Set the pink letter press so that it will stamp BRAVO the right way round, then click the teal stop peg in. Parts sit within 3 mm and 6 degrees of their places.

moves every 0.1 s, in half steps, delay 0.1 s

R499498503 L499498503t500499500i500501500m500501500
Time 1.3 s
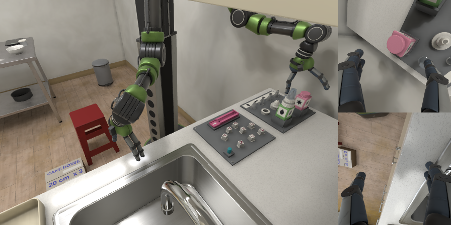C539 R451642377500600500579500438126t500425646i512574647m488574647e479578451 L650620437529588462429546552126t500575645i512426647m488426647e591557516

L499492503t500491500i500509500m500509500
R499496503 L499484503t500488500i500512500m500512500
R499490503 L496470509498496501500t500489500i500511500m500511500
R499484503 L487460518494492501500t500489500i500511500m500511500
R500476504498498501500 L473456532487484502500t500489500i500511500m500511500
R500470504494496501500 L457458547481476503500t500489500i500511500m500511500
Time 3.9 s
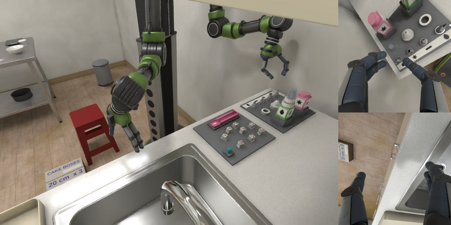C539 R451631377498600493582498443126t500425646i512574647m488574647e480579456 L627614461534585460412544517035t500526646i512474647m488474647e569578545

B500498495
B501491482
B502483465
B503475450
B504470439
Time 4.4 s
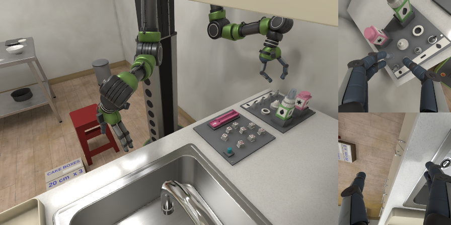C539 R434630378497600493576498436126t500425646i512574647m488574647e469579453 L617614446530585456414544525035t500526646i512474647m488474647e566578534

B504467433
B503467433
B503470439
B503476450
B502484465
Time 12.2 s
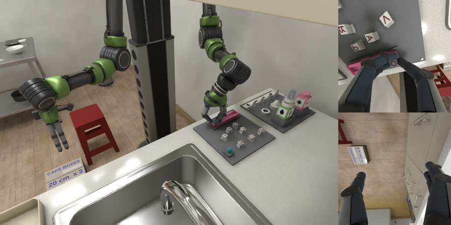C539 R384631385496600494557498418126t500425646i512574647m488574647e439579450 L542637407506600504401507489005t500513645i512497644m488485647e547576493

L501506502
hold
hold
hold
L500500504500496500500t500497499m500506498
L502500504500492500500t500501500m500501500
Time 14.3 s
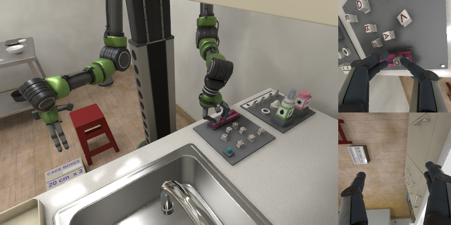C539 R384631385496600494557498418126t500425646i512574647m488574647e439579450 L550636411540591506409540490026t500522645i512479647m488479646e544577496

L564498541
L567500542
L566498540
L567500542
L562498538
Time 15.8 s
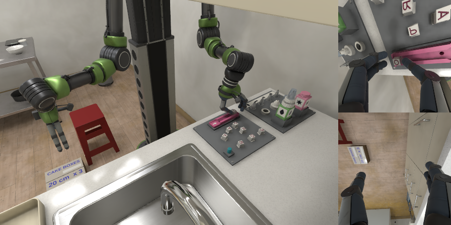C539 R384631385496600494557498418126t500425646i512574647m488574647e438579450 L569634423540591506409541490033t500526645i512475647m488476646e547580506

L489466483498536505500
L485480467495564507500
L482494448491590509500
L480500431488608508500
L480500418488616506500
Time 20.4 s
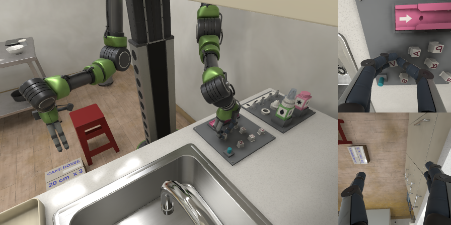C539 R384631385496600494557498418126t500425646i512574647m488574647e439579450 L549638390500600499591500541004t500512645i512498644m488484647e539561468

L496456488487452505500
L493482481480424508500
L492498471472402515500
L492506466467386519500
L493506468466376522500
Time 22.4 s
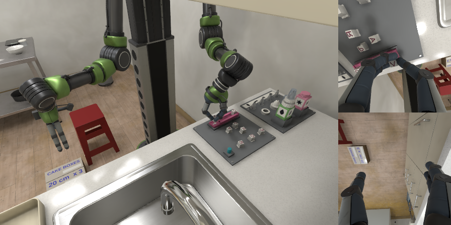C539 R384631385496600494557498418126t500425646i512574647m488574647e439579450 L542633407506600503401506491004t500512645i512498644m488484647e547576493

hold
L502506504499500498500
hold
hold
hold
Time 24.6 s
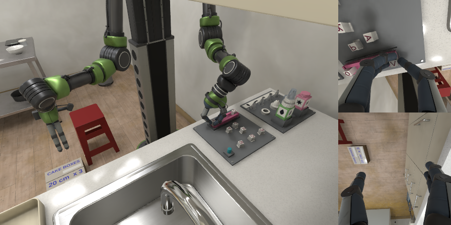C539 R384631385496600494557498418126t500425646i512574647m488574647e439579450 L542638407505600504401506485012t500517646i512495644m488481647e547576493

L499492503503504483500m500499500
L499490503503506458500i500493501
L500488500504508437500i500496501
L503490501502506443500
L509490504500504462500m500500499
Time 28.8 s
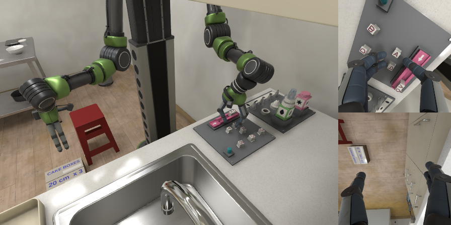C539 R384631385496600494557498418126t500425646i512574647m488574647e439579450 L559633401504599486417511555034t500526646i512475647m488475646e553571483

L502530499514514502500t500494500i500505500m500504500
L501542497522514504500t500494500i500506500m500504501
L502542499523510506500t500494500i500505500m500504500
L501532502518504504500t500494500i500506500m500505500
L502518504t500494500i500506500m500506500
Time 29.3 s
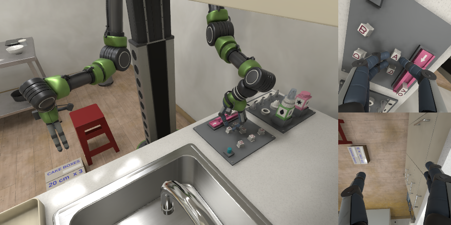C539 R384631385496600494557498418126t500425646i512574647m488574647e439579450 L559640400501600497421502562018t500516646i512483647m488481647e555564473

L500508504504500500500t500494500i500506500m500505500
Lt500499500i500500499m500505500
Lt500500499i500500499m500506500
Lm500505500
Lm500505500
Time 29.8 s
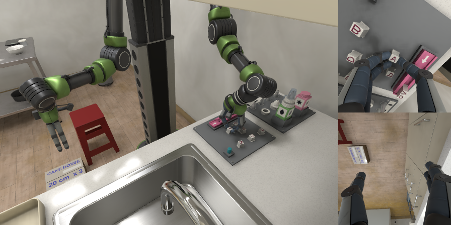C539 R384631385496600494557498418126t500425646i512574647m488574647e439579450 L559642400500600500421500562011t500514646i512483647m488488647e555563471

Lm500506500
Lm500506500
L502498504t500497499i500503499m500501499
Lt500494498i500505498m500502498
Lt500491496i500508497m500503497
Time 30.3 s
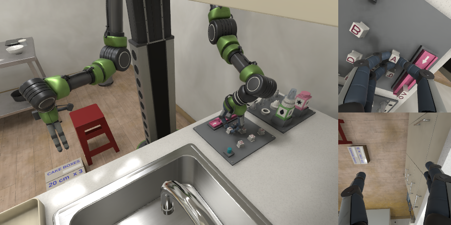C539 R384631385496600494557498418126t500425646i512574647m488574647e439579450 L559642400500600500421500562008t500514645i512483647m488494646e555563471

Lt500492497
L501490502496498500500
L499474503490494498500i500509497
L500456491483486497500i500510497m500502500
L501442463479476498500
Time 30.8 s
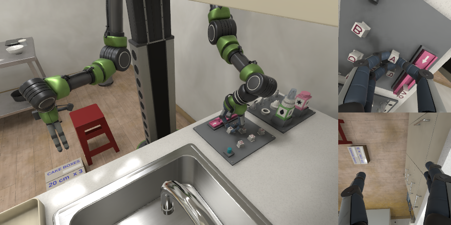C539 R384631385496600494557498418126t500425646i512574647m488574647e439579450 L559640400501600497420502560004t500511644i512483647m488497644e555566475

L493442468486458498500
L477456503499434503500
L459474543510410506500
L449488562512392505500
L446492561509378504500
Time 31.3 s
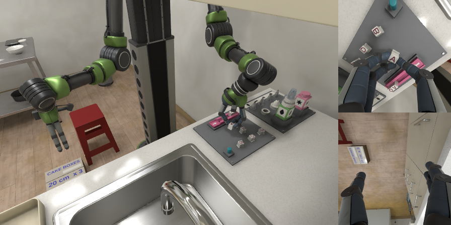C539 R384631385496600494557498418126t500425646i512574647m488574647e439579450 L555631399504600494403505525004t500511644i512483647m488497645e552572485

L445496551503370501500
L447496541500368500500
L447498532498368496500
L455504526499386498500
L466514517499412498500
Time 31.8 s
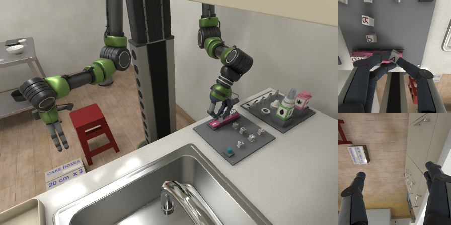C539 R384631385496600494557498418126t500425646i512574647m488574647e438579450 L545631408507600501420506441004t500511644i512483647m488497645e546579505

L479524511497444499500
L490530507
L496526506
L500518504500496500500
hold
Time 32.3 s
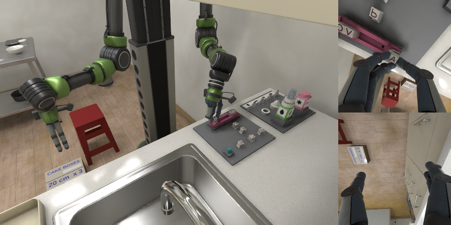C539 R384631385496600494557498418126t500425646i512574647m488574647e439579450 L541636409507600503442506419004t500511644i512483647m488497645e544580509

hold
hold
Lt500495499m500502499
hold
hold
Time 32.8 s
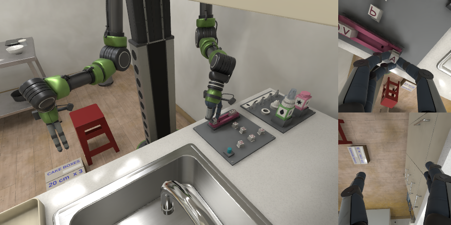C539 R384631385496600494557498418126t500425646i512574647m488574647e439579450 L541636409507600503443506418004t500512645i512484647m488498644e544580509

hold
L499498503500502500500t500493498i500510497
L499500503500504500500
L498504501
L501508502500504500500
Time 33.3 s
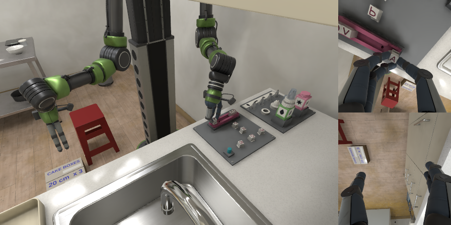C539 R384631385496600494557498418126t500425646i512574647m488574647e439579450 L541636409507600503442506419004t500511646i512483647m488498644e544580508

L501510502
L501510502
hold
hold
hold
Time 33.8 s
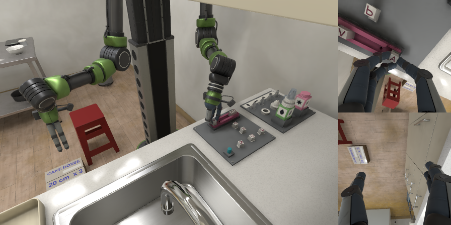C539 R384631385496600494557498418126t500425646i512574647m488574647e439579450 L541638409507600503441507420004t500511646i512483647m488498644e544580508

hold
L502500504498504501500t500497498i500506498
L502498504498508501500t500501500i500501500m500501500
Lt500502500i500498500m500498500
Lt500503500i500497500m500497500
L499496503t500503500i500496500m500495500
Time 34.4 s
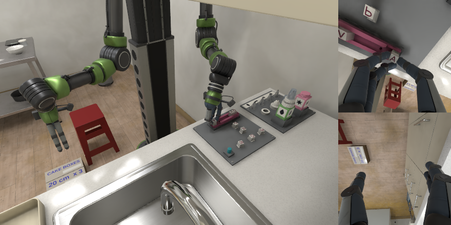C539 R384631385496600494557498418126t500425646i512574647m488574647e439579450 L541638409507600502438506422006t500513646i512482647m488498644e544580508

Lt500508500i500493500m500486501
L499494503502490499500i500495500m500485502
L500494504504476498500t500506500i500499499m500487502
L497494511511452499500i500502499m500492501
L496496518517434498500
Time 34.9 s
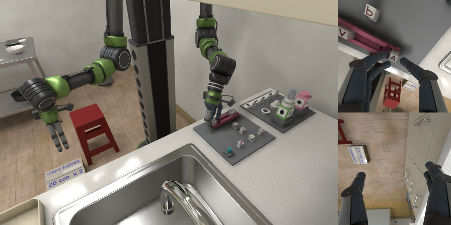C539 R384631385496600494557498418126t500425646i512574647m488574647e439579450 L541638409507600504444507418025t500521646i512477647m488482646e544580508

L499498521515442499500i500502500
L510498520511462499500
L531498525
L549498533
L563500540
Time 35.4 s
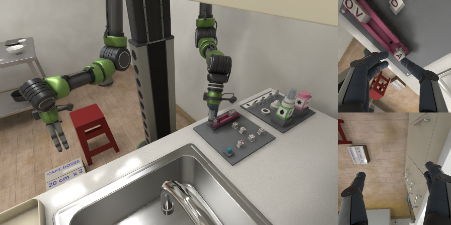C539 R384631385496600494557498418126t500425646i512574647m488574647e439579450 L543637413505599514470515406026t500522646i512479647m488479646e544580509

L567500542
L569500543
L566498540
L553498533
L538498526
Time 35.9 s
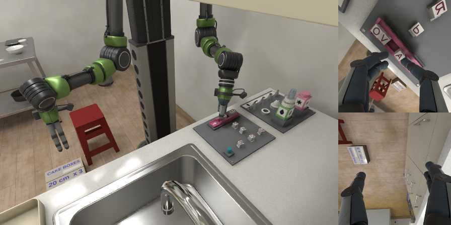C539 R384631385496600494557498418126t500425646i512574647m488574647e439579450 L556637421505599514471515406026t500522646i512479647m488479646e545581516

L522500516
hold
hold
hold
hold
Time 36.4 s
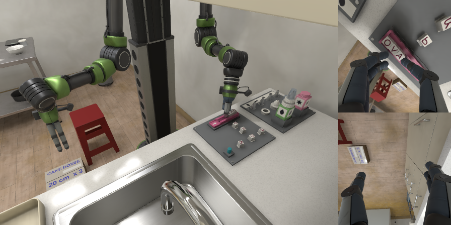C539 R384631385496600494557498418126t500425646i512574647m488574647e438579450 L559637423505599514470515406026t500522646i512479647m488479646e545582517

L501498502t500501500i500499500m500499501
L497490499t500504500i500496500m500495501
L494482496m500495500
L497470490498498501500
L508464480496496502500
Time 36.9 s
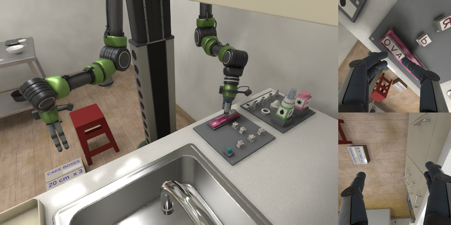C539 R384631385496600494557498418126t500425646i512574647m488574647e438579450 L559636423505599514471515406033t500526646i512476647m488476647e545581516

L529472451493488504500i500499500
L550486423487480505500
L567500398482474505500
L572504391479472504500
L563504407483476502500
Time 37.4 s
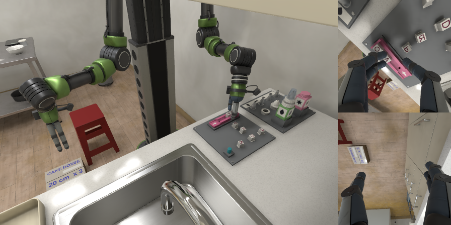C539 R384631385496600494557498418126t500425646i512574647m488574647e438579450 L566633410501600507481508402035t500526646i512475647m488474646e549579505

L545502434487484502500
L525500465491490500500
hold
hold
hold
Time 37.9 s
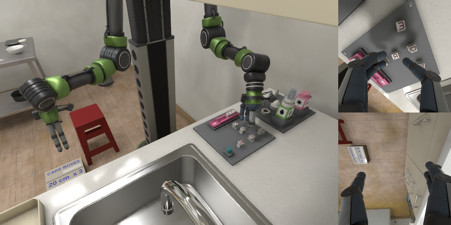C539 R384631385496600494557498418126t500425646i512574647m488574647e439579450 L573633398500600501490501400035t500526646i512475647m488474646e551578499

L501500502
hold
hold
hold
hold
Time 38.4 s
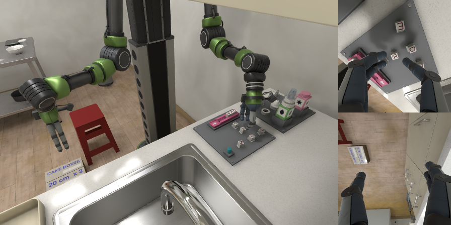C539 R384631385496600494557498418126t500425646i512574647m488574647e439579450 L573633398500600500490500400035t500526646i512475647m488474646e551578499

L502506504t500495500i500505500m500504500
L502514504
L501530502500502500500t500495500i500505500m500504500
L501542502t500495500i500505500m500504500
L501542502t500495500i500505500m500504500
L501534502t500495500i500505500m500504500
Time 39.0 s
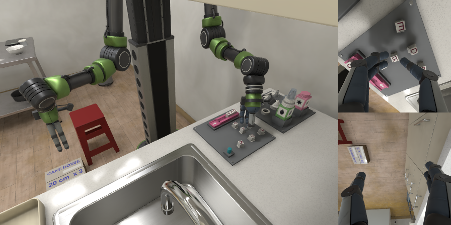C539 R384631385496600494557498418126t500425646i512574647m488574647e439579450 L573638398500600500490500401023t500520646i512481647m488479646e552577499

Lt500495500i500505500m500504500
Lt500495500i500505500m500504500
L500502504t500495500i500505500m500504500
Lt500499500i500505500m500501500
Li500506500m500499500
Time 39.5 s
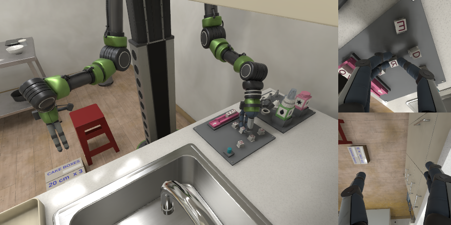C539 R384631385496600494557498418126t500425646i512574647m488574647e439579450 L573642398500600500490500401011t500514646i512488647m488483647e552577498

Li500506500
Li500506500
Lt500496499i500501499m500503499
Lt500493498i500502498m500505499
Lt500491496i500503497m500508498
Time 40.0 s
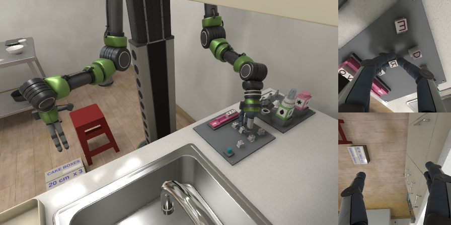C539 R384631385496600494557498418126t500425646i512574647m488574647e439579450 L573642398500600500490500401008t500513646i512494646m488482647e552577499

Li500504498
Lt500493497m500510497
L501490502
L501472502t500495498
L497452504498506501500
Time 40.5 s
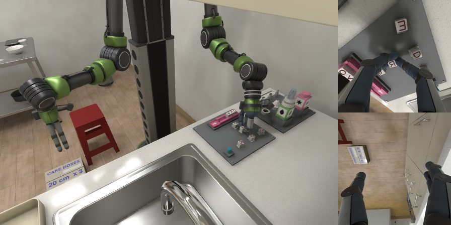C539 R384631385496600494557498418126t500425646i512574647m488574647e439579450 L573641398500600500490500401003t500510644i512498644m488482647e552577499

L489434505501514502500
L468438512503540501500
L440456519504574500500
L414478529505606502500
L397492532505628502500
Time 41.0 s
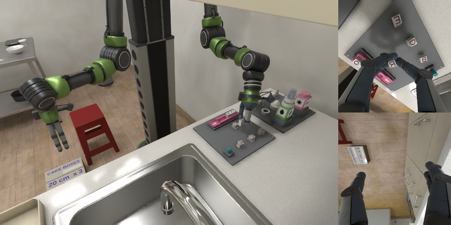C539 R384631385496600494557498418126t500425646i512574647m488574647e439579450 L568631400500600502465502406003t500510644i512498644m488482647e551578499

L391496533507636501500i500501499m500511496
L389498534506640499500
L402504532506624499500
L423514526504596500500
L448524518503564501500
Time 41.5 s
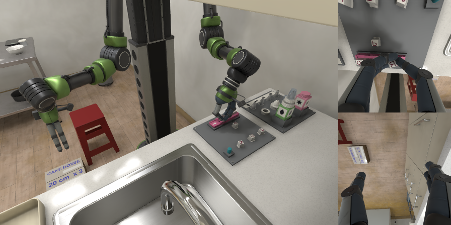C539 R384631385496600494557498418126t500425646i512574647m488574647e439579450 L547631406505600504405506468003t500510644i512498644m488482647e548576494

L472530512
L490528507
hold
hold
hold
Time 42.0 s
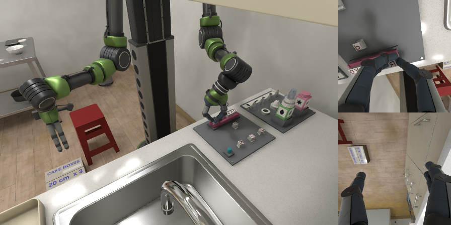C539 R384631385496600494557498418126t500425646i512574647m488574647e439579450 L542636407505600504401506489003t500510644i512498644m488482647e547576493

hold
hold
L496500502500502500500
L496500500t500495499m500512496
L495504498
L496510500500502500500
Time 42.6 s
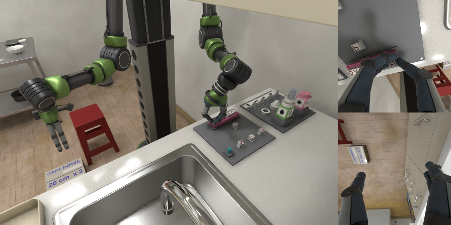C539 R384631385496600494557498418126t500425646i512574647m488574647e439579450 L542636407505600504401506489003t500511645i512498643m488483647e547576493

L498512501
L499512503
hold
hold
hold
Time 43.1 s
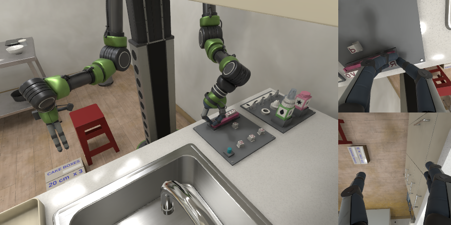C539 R384631385496600494557498418126t500425646i512574647m488574647e439579450 L541638407505600504401506490003t500511645i512498643m488483647e547575492

L501500502500496500500t500496498m500508497
L501500502500492500500t500499499m500503499
Lt500501500i500499500m500499500
L500498504t500502500i500497500m500498500
Lt500503500i500496500m500497500
L502496504t500505500i500495500m500496500
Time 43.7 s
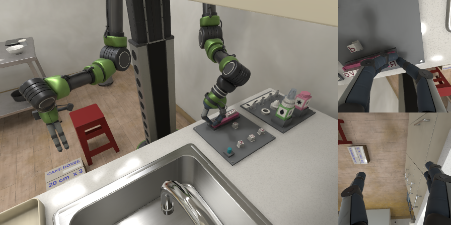C539 R384631385496600494557498418126t500425646i512574647m488574647e439579450 L541638407505600505401506487007t500513645i512497643m488481647e547576493

L501494502500500496500t500509500i500486502m500493500
L502494504501502488500i500486503m500496500
L500492504501504463500i500488502m500500499
L502490504504506442500i500493501m500503499
L501488502501506441500i500496501m500503500
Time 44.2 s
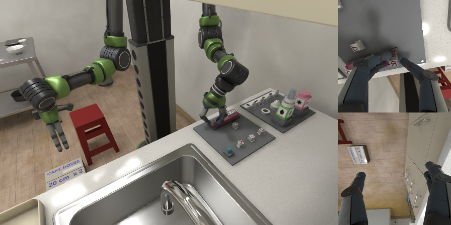C539 R384631385496600494557498418126t500425646i512574647m488574647e439579450 L542638407516599506402516488025t500522645i512482646m488476647e545576492

L505488502501504454500
L519492511
L535496520501500488500m500501500
L550498533
L559498537
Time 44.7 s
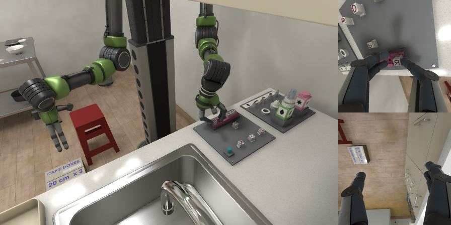C539 R384631385496600494557498418126t500425646i512574647m488574647e439579450 L546636408540592506409540490026t500522645i512480646m488479647e543576494

L563500540
L559500537
L547500530
L533498521
L518498513
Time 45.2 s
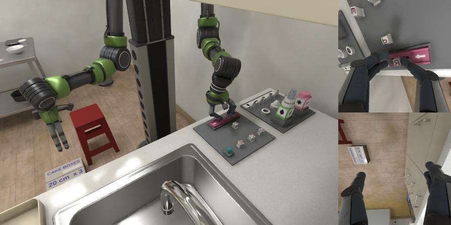C539 R384631385496600494557498418126t500425646i512574647m488574647e439579450 L557636415540592506409540490026t500522645i512479646m488479647e545578500

hold
hold
hold
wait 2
L497490499t500504500i500495500m500496500
L494482496498498501500
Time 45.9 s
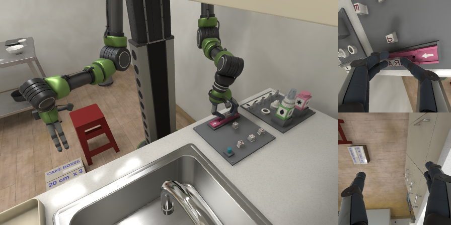C539 R384631385496600494557498418126t500425646i512574647m488574647e439579450 L558636416540591506409540490026t500522645i512479646m488479647e545578501

L495470489499492503500t500504500
L501464479496478506500
L513472446495446516500
L523488414489414526500
L529500386481388532500
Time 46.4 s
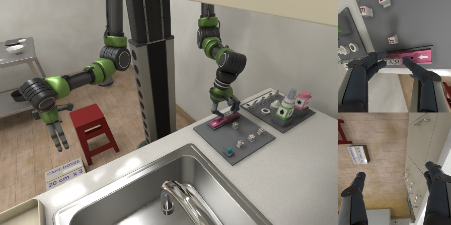C539 R384631385496600494557497418126t500425646i512574647m488574647e439579450 L558631411534593511410536474035t500527645i512475647m488475647e547576493

L533506375474374533500
L532508374468368530500
L529508377464372525500
L523504400466396517500
L515502429473424509500
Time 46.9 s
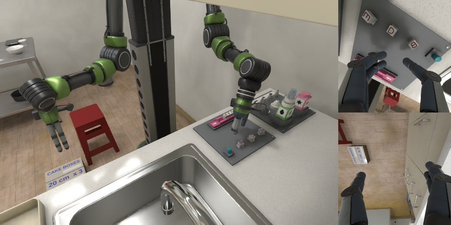C539 R384631385496600494557498418126t500425646i512574647m488574647e439579450 L564633386504599509458510410035t500527645i512475647m488475647e552570481

L509500461482456505500
hold
L502500495
hold
hold
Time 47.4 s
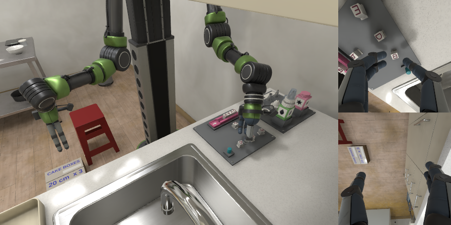C539 R384631385496600494557498418126t500425646i512574647m488574647e439579450 L565633379499600500483500402035t500527645i512475647m488475647e552570481

hold
L502506504t500496500i500504500m500505500
L502514504t500495500i500505500
L502530504499500498500m500505500
L502542504t500495500i500505500m500506500
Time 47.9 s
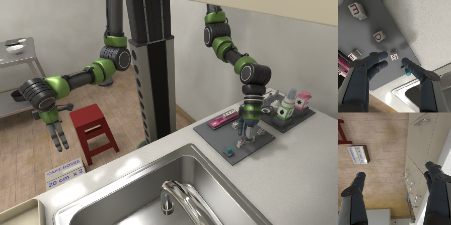C539 R384631385496600494557498418126t500425646i512574647m488574647e439579450 L565635379500600500483500402027t500523645i512479647m488479647e552570481

L502542504t500495500i500505500m500505500
L502532504i500505500m500505500
L501518502t500495500i500505500m500506500
Lt500495500i500505500m500506500
Li500505500m500506500
